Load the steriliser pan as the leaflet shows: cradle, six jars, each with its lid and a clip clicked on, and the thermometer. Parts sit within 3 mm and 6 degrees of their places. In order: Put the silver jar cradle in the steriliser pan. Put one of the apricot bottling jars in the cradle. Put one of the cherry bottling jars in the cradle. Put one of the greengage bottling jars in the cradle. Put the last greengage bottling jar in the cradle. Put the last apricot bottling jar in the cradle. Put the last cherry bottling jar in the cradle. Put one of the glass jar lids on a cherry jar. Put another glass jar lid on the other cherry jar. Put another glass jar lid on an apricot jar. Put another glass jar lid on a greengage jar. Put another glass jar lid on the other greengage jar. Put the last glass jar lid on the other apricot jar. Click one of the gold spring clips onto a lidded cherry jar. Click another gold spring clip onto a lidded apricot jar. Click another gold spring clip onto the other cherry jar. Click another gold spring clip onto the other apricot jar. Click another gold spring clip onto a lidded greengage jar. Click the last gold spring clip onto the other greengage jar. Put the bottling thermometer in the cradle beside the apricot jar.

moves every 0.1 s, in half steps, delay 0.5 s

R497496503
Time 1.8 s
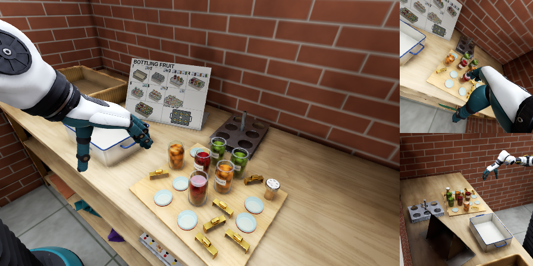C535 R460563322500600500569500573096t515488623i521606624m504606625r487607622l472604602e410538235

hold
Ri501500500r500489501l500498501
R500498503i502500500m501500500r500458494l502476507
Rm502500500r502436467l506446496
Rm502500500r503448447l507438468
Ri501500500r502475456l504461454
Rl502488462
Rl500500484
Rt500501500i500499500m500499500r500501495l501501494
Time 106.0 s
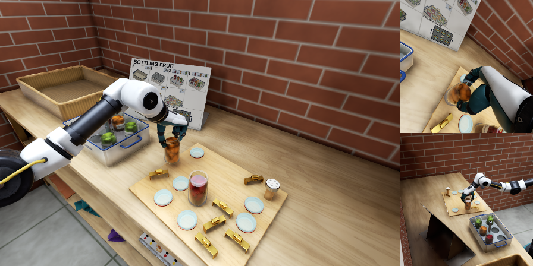C535 R477595383500600501566499575049t515514625i524578626m506578626r490542556l478542551e406573312

R407458527500522500500
R402468530499524501500
R392478535499524501500
R385482536500526500500
R382488536500526500500
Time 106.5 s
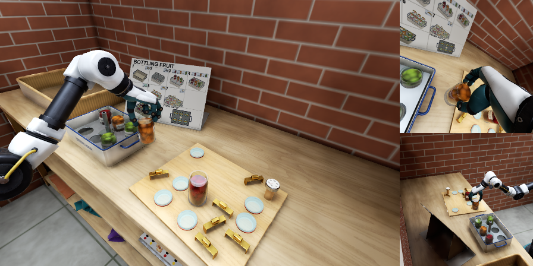C535 R454582390500600500579499561049t516514625i524578626m506578626r490542556l478542551e395578322

R382492536500528500500
R386494535499526501500
R393496533499524501500
R410494527499520499500
R430496521499516499500
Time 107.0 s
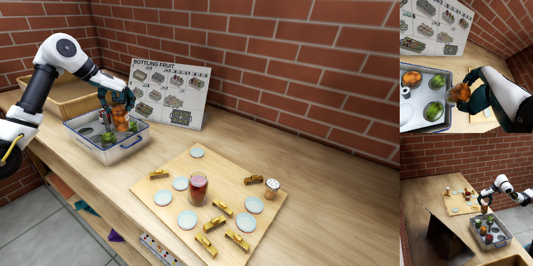C535 R428577399500600501590500543049t516514625i524578626m506578626r490542556l478542551e374580336

R451498514500512500500
R469500506
R484498502500504500500
hold
hold
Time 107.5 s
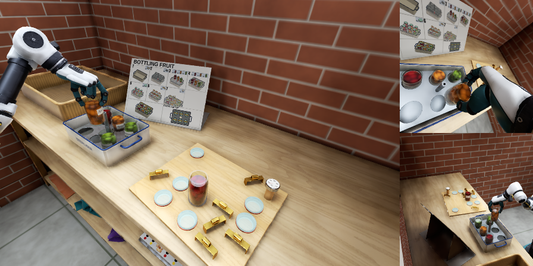C535 R405577407501600500597499524049t516514625i524577626m506578626r490542556l478542551e354578343

hold
hold
hold
R499494499
hold
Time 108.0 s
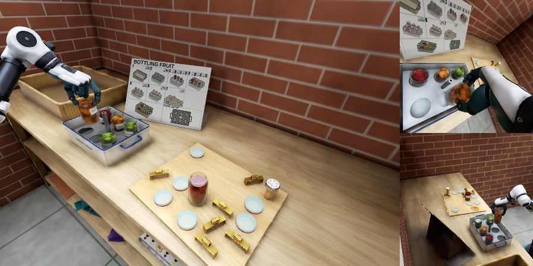C535 R401578408500600500598500521049t516514625i524577626m506578626r490542556l478542551e351577344

R499496499
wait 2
R499502499
R499516499
R499538496
R499558496
R499570499
R499576499
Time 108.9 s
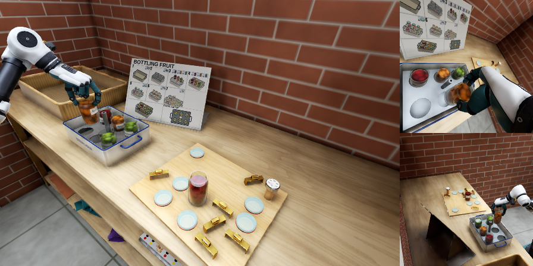C535 R401579408500600500598500521049t516514625i524577626m506578626r490542556l478542551e351577344

R497568497
R497556497
R496538499
R497526500
R499516499
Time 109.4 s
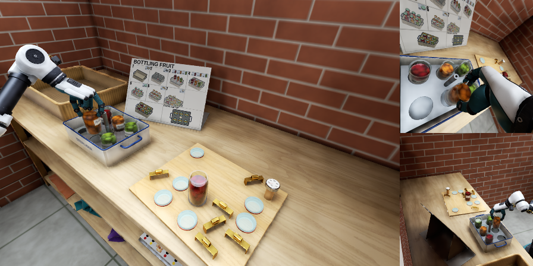C535 R401594408500600500598500521049t516514625i524577626m506578626r490542556l478542551e350585339

R499510499
hold
hold
hold
R497496497t501518497i498490498m500491497r500501500
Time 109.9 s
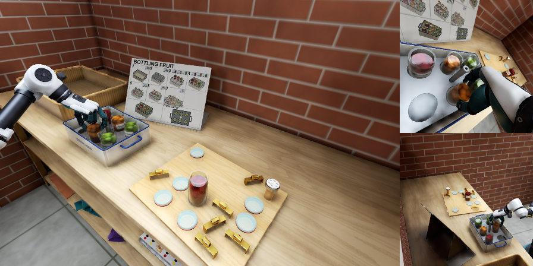C535 R401605408500600500598500521049t516514625i524577626m506578626r490542556l478542551e349590335

Rt500506499i499497499m500497499
Rt500499500i500501500m500501500r500499500
Rt500497500i501504500m500503500r500499500
Rt500496500i500505500m500505500
Ri500504500
Rt500499500r500499502l500499501
Rr500499504l501497503
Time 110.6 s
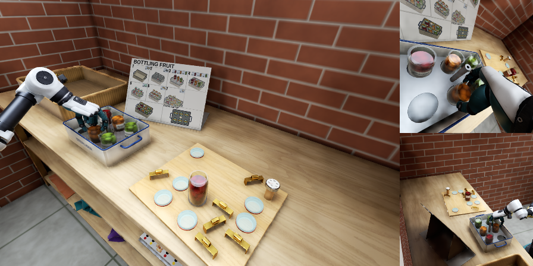C535 R401606408500600500598500521051t515513624i524578625m506579625r490542556l478542551e349591335

Rt500501500l500499504
Rm500499500r500500506l500499503
Rt500501500r500500505l500501504
Rr500500504l501499504
Rr500500502l501499504
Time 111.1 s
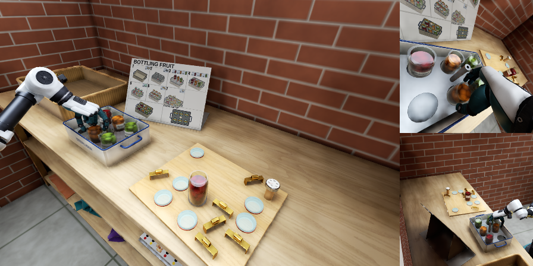C535 R401606408500600500598500521059t515509624i524583625m506583625r490541557l478541551e349591335

Rr500500502
R497490500t500499500i500501500m500502500
R497480500
R500464497t500495500i500505500m500505500
R507448493
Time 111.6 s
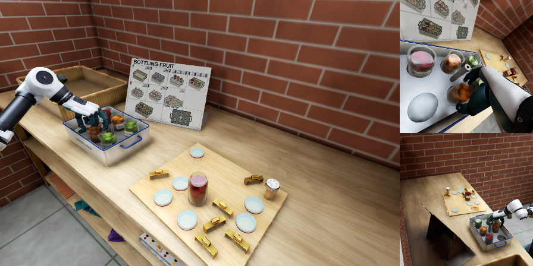C535 R401606408500600500598500521058t515510624i524583625m506583625r490540565l479539558e349591335

R525446483500498500500
R546460469
R568480455500498500500m500501500
R587488445
R596490440500498500500
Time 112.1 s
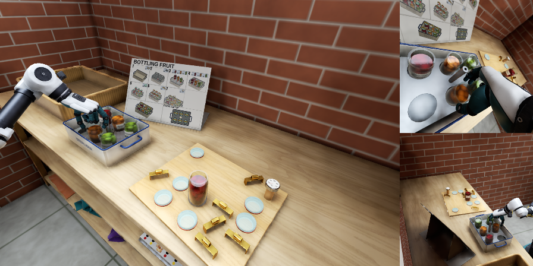C535 R402600408500600500598500521065t515507624i524587625m506587625r490540566l479539559e350589337

R598488439
R598488439500496500500
R596490437
R598490439
R598490439501498499500
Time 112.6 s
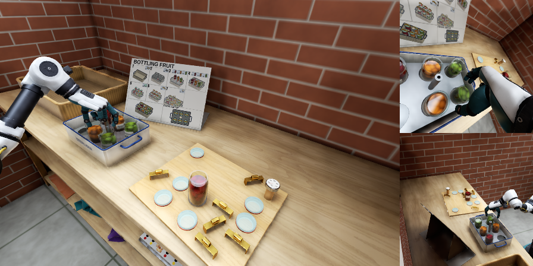C535 R419595397500600500597500522068t515505624i524588625m506588625r490540566l479539559e364590332

R598490439
R596490437500498500500
R596490437500498500500
R595490439
R596488440501498499500
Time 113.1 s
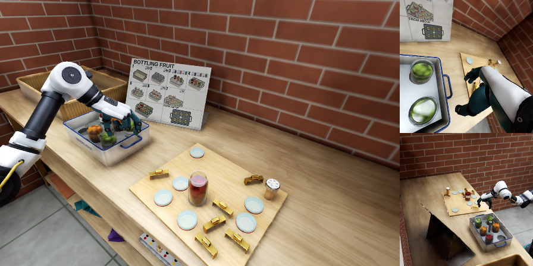C535 R444594382500600500597500524068t515505624i524588625m506588625r490540566l479539559e386591319

R596488440
R598490439499498499500
R596490437499496499500
R595490439
R592490442501498499500
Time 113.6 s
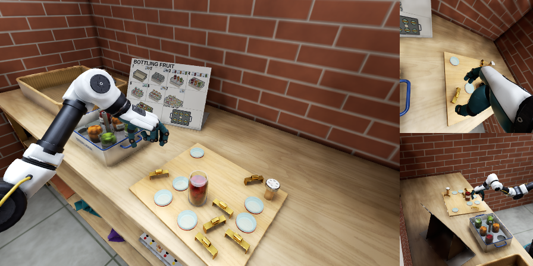C535 R468592367499600500596500526068t515505624i524588625m506588625r490540566l479539559e404584304

R584492447
R571496455
R549504467501498499500
R528512480
R511512488
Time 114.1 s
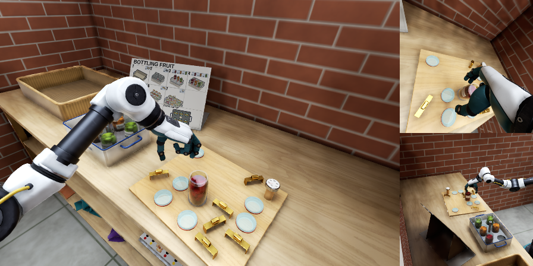C535 R493591352499600500596501529068t515505624i524588625m506588625r490540566l479539559e414574295

R503508494
R499502496
R496500499
hold
R496496499
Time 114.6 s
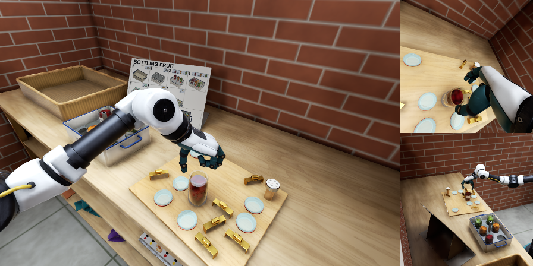C535 R505593345499600500595501530068t515505624i524588625m506588625r490540566l479539559e417568295

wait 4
R494494497
hold
hold
hold
R496504496t500501500
R493514493t500507500i499497500m500497500r500500499
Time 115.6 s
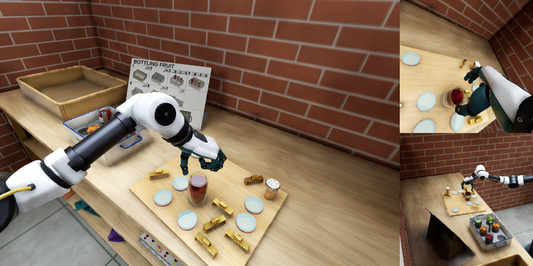C535 R505594345500600500595500530068t515505624i524588625m506588625r490540566l479539559e417569295

R491528492t500503500r500500501
R491536492t500508500i499495500m500495500r500500499l500500499
R493536496t500499500i500499500m500499500r500500501l500500501
R494530497l500500501
R496520499l500500501
R496514499
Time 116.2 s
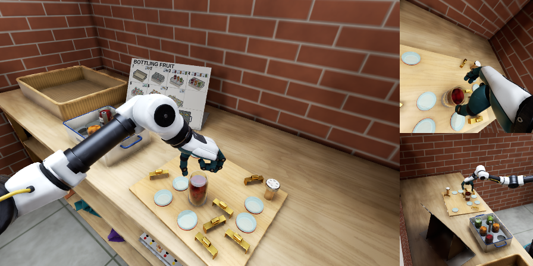C535 R505596344500600500596500530063t515508624i524587625m506587625r490540566l479539559e417571292

hold
hold
hold
Rt500505500i500495500m500495500
hold
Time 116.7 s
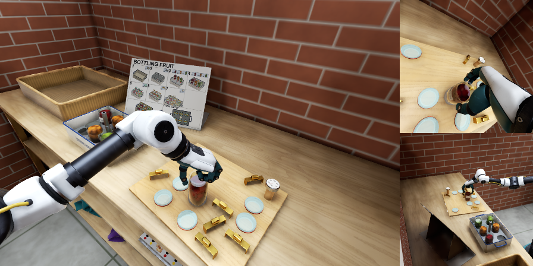C535 R504604344500600500595500530061t515509624i523585625m506585625r490540567l478539560e416574290

Ri500495500m500495500
Rt500504500i501500500m500495500
Rt500503500i500498500m500498500r500500499
Rt500512499i500494500m500495499r500500497l501501498
Rt501520497i499490499m500491498l501500497
Rt501523496i499489499m500489497r500500497l501500497
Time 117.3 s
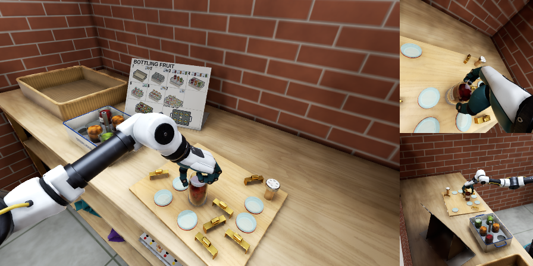C535 R504605344500600500595500530054t515512624i523581625m506581625r490540567l478539560e416574290

Rt502524495i499487498m500487497r500500497l501500497
Rm500487497r500500497
Ri499487498r500500497l500500498
Rr500500497l500500498
hold
R497494497r500501497l500501498
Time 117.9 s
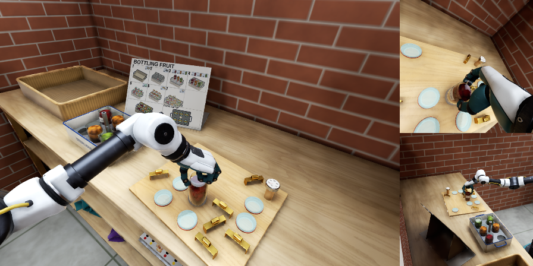C535 R504605344500600500595500530049t515515624i524579626m506579625r490540563l479539557e416574290

R497486497
R496472499
R485448505499496499500r500501499l500501498
R471430513500492497500
R448426528501486499500
R429434540500480500500r499501499l500501499
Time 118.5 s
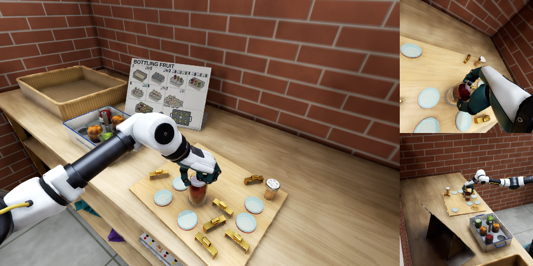C535 R504605344500600500595500530049t515515624i524579625m506579625r490540558l479540553e416574290

R413438550500474500500
R408440553500472500500
R410444553500472503500
R413448553500474503500
R415462551500474500500
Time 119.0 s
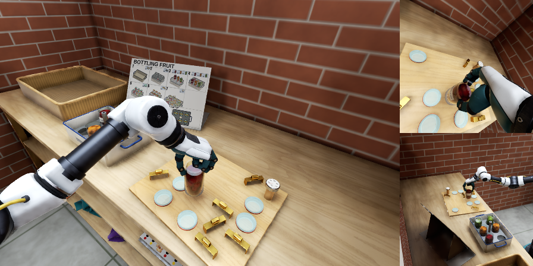C535 R498593348500600500593500536049t515515624i524579625m506579625r490541557l478541551e417573289

R410474553500474500500
R406486554500472500500
R402488558501470501500
R396488561501468501500
R395486563500468500500
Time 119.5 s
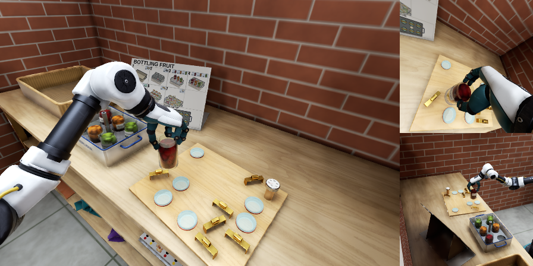C535 R477581361500600500583500556049t515515624i524579625m506579625r490542556l478542551e414575294

R395488563500468500500
R396490561500468500500
R398490560499468501500
R396490561500468500500
R396492561500470500500
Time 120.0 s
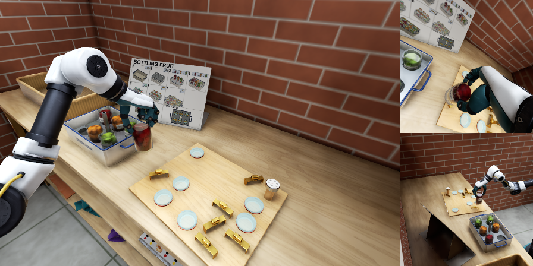C535 R454578375500600500567500574049t516515624i524579625m506579625r490542556l478542551e405582306

R396494561501470501500
R396494561500468503500
R396494561500468500500
R396494561500468500500
R396494561500470500500
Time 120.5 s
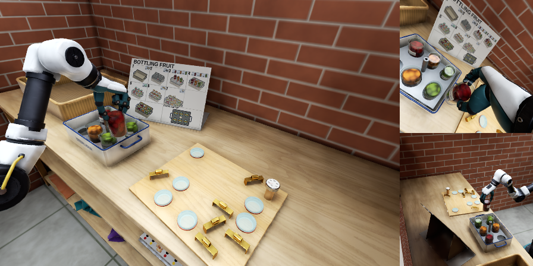C535 R429577391501600500544500590049t516515624i524579625m506579625r490542556l478542551e389585322

R399494558500470500500
R406494554501472499500
R420496545503476500500
R437496537501482501500
R458498523500488500500
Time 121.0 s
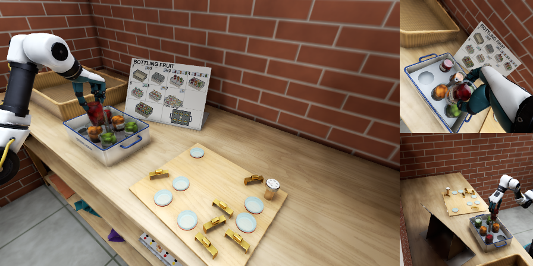C535 R404577407500600500519500598049t516515624i524579625m506579625r490542556l478542551e371583335

R473498513500492500500
R487498504
hold
hold
hold
